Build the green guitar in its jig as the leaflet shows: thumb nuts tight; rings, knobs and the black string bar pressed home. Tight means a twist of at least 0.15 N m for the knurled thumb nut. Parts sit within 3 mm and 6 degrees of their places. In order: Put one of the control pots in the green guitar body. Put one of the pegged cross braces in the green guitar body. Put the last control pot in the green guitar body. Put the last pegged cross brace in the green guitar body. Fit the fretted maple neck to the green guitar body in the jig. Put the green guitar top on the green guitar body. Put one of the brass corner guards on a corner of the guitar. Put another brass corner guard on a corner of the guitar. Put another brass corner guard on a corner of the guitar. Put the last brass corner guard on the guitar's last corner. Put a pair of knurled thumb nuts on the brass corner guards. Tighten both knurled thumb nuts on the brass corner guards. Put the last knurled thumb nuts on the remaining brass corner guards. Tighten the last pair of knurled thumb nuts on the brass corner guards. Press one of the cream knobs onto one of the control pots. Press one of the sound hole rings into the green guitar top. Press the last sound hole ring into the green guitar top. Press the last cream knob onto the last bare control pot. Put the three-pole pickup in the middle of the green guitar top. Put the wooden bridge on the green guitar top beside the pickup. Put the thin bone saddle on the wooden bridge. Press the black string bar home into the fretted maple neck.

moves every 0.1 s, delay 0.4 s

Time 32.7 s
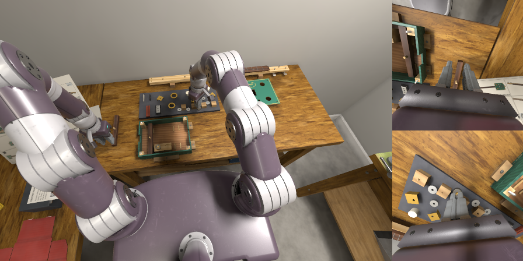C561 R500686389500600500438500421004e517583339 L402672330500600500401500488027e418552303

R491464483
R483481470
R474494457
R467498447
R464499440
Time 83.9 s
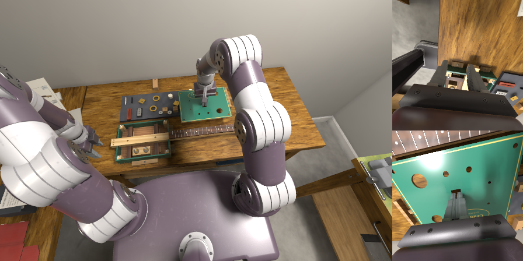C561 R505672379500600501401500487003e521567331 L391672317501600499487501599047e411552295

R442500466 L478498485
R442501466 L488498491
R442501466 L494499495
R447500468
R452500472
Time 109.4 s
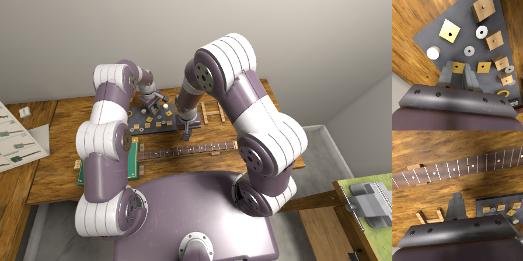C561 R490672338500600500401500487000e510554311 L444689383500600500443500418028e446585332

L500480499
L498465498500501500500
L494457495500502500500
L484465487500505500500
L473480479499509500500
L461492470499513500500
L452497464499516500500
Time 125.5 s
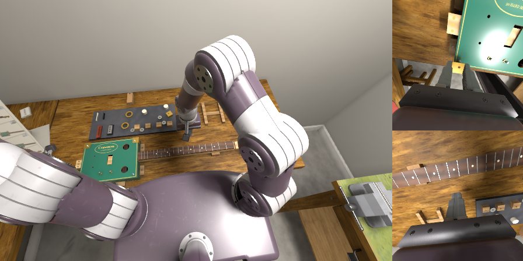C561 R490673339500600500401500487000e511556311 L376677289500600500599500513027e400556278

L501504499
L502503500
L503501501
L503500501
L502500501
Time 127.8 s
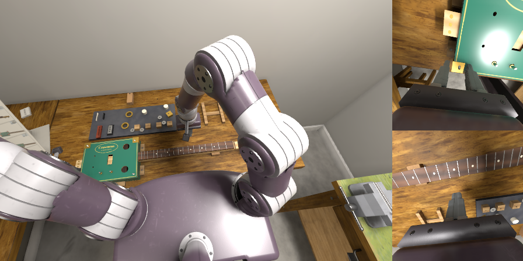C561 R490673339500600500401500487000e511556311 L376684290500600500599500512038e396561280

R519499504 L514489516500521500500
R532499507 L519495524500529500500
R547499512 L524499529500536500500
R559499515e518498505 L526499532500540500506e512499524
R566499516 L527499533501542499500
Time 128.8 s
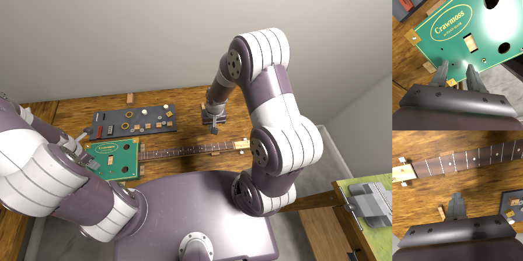C561 R519673346499600500401499487000e526554316 L390676308500600499579500438044e409554290

R538500509 L528500532501542499500
R526500506 L529500532501542499500
R515499503 L529500531501542499500
R507499501 L529500530500542499500
R503499500 L530499531500542499500
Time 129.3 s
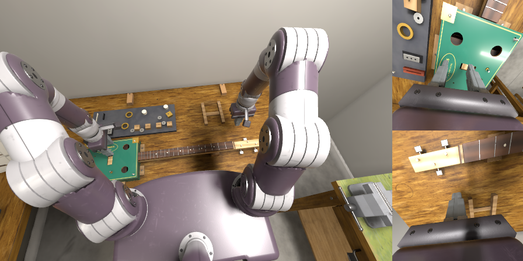C561 R548673354499600500401499487000e544555320 L405676325500600499516499401044e418555301

L531499531501542499500
L530500530501541499500
L531500530501542499500
L531500529500542499500
L531500529500542499500
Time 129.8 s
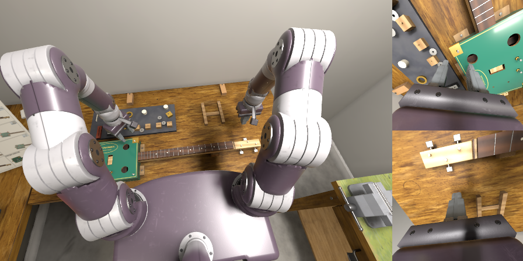C561 R553673355500600500401500487000e548556320 L420676341499600499444499417044e429558309

L531500529501542499500
L532500529501542499500
L532500528500542499500
L532500527500541499500
L531500526501540499500
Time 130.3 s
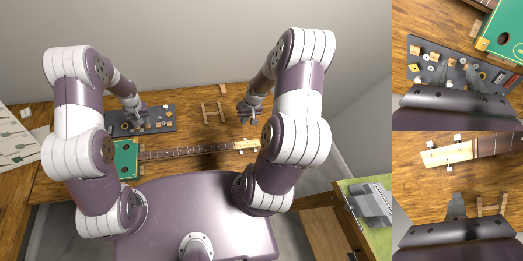C561 R553673355500600500401500487000e548556320 L436676357499600499402499478044e440562316

L530500524501538499500
L526499521500533499500
L522500517500528499500
L516504512501520499500
L511509508501514499500
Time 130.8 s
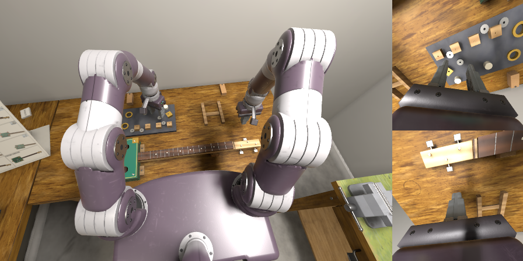C561 R553673355500600500401500487000e548556320 L453676371499600500413500550044e449568322

L506514505501508500500
L502517501501504500500
L500512499
hold
hold
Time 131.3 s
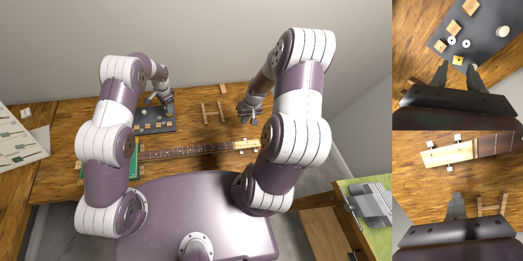C561 R553673355500600500401500487000e548556320 L462679378500600499440500580044e455575326

L500499499
hold
hold
hold
hold
L499499499
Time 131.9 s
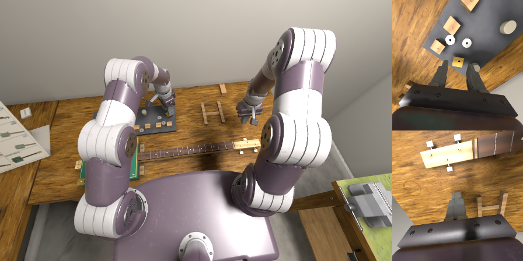C561 R553673355500600500401500487000e548556320 L463683379500600500441500581044e456579328

R498499498 L498499499
hold
R498499499
L499499498
hold
L499501499
L499509499
L499516499
L499517499
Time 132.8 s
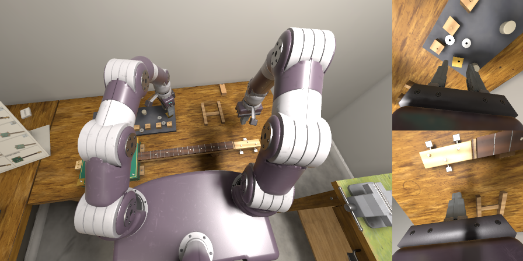C561 R553673355500600500401500487000e548556320 L462683379500600500441500581044e456579328

L499514499
L500508498
hold
hold
hold
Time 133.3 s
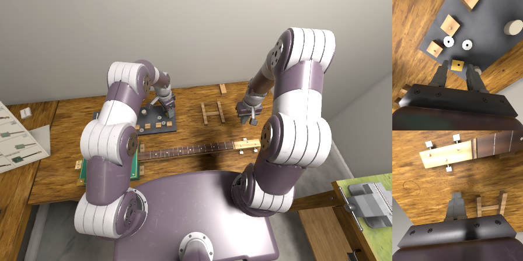C561 R553673355500600500401500487000e548556320 L462688379500600500441500581044e456583329

L499499499500500500460
L499499499500500500460
L499499499500500500472
hold
hold
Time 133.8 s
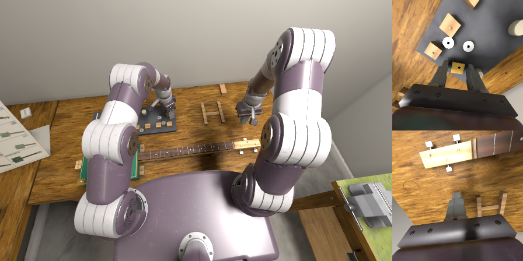C561 R553673355500600500401500487000e548556320 L462691378500600500441500581044e456584330

hold
L500491499
L500481499
L500464499
L499452499
L499458499
L499472500
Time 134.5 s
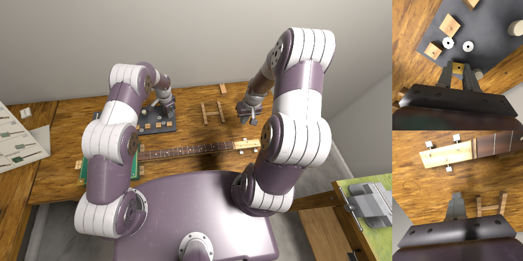C561 R553673355500600500401500487000e548556320 L462690378500600500441500581027e456583330

L500487500
hold
hold
hold
hold
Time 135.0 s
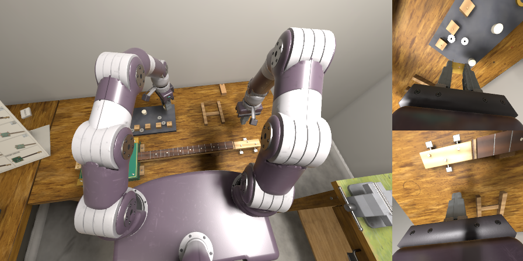C561 R553673355500600500401500487000e548556320 L462672379500600500441499581027e455571325

B499506500
B497517500
L497499498 B495530500
B494541500
B492551500
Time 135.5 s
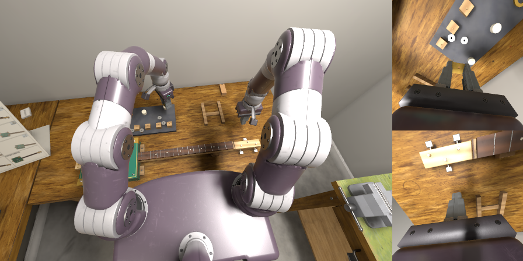C561 R553673355500600500401500487000e548556320 L462671379500600500441500581027e455571324

B491559499
B490563499
B490566500
B490566500
B490565500
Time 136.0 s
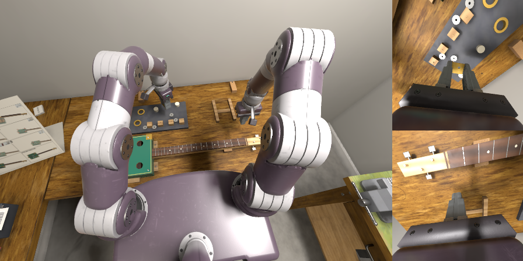C562 R552673355500600500401500487000e550556320 L461671378500600500441500581027e457571325

B490560500
B491553500
B493544499
B495532500
B497520500
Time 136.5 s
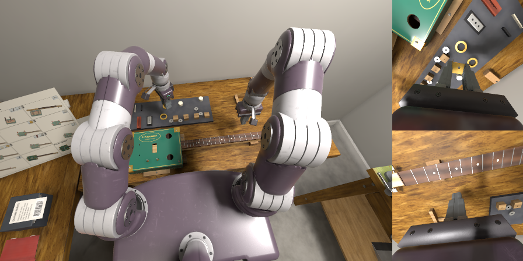C561 R553673355500600500401500487000e552556321 L463671379500600500441500581027e459571325

B499509500
hold
hold
hold
hold
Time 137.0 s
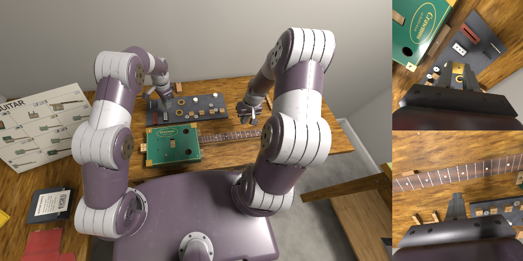C561 R554673355500600500401500487000e550556321 L463671379500600500441500581027e457571325

hold
L500499496
L504499492500502500500
L510500482500504500500
L517500471500507500500
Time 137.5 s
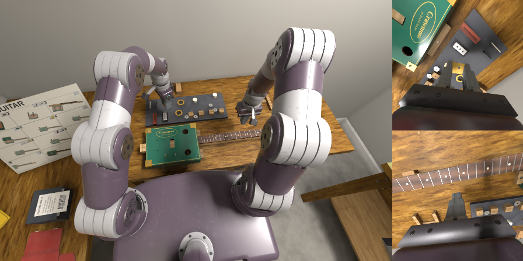C561 R553673355500600500401500487000e548556320 L462671379500600500441500581027e455571324

L524500459500509500500
L528500450500511500500
L530501445499512500500
L532501443499513499500
L532501444499513499500
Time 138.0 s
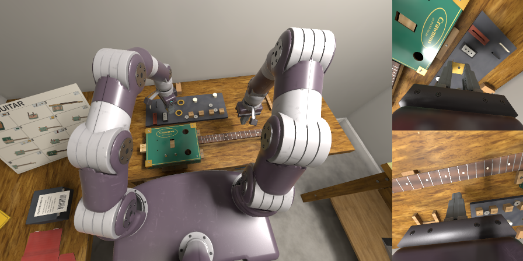C562 R553673355500600500401500487000e548556320 L467671370500600501447499585027e458567321

L532502444499513499500
L530502446499512500500
L528501449499511500500
L524501456499510499500
L520501464499508499500
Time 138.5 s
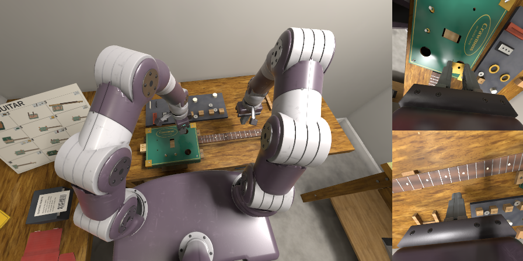C561 R553673355500600500401500487000e548556320 L483672342499600501467499594027e467557308

L514501475499506499500
L509502483499504499500
L505503490
L502504494500501500500
L501504497
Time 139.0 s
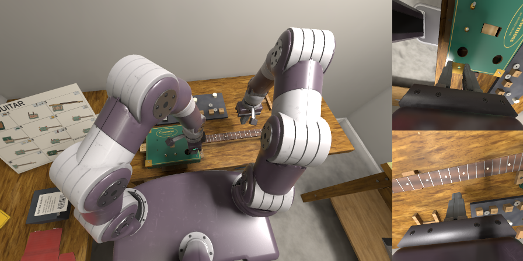C561 R553673356500600500401500487000e548556321 L496673320499600501484499599027e477554297

hold
hold
hold
hold
hold
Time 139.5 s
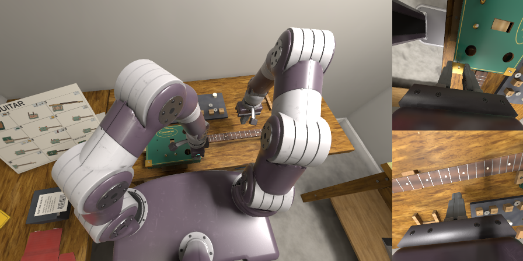C561 R553673356500600500401500487000e548556321 L498675316500600500487500599027e480555295

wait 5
L500501499
L501502499
L503503498
L503503498500499500500
L503504498
L502504498
L500505498
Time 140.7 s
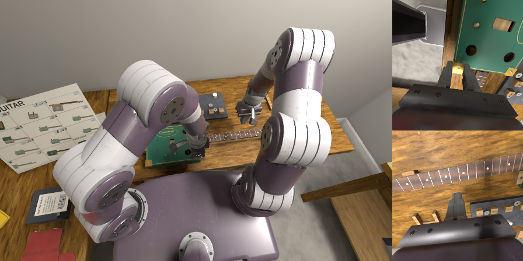C561 R553673356500600500401500487000e548556321 L499676316500600500487500599027e480555295

L499505499
L499505499
L499505499
L499505499
L500505499
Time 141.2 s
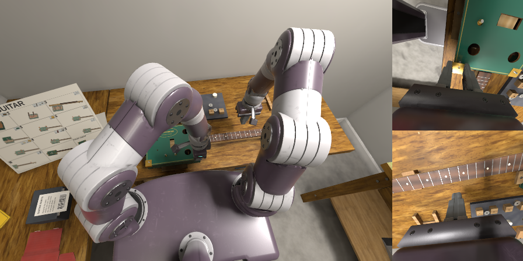C561 R553673355500600500401500487000e548556320 L500679316500600500486500599027e482557296

L500504499
L498503500
L497501500
L497500500
L498500500
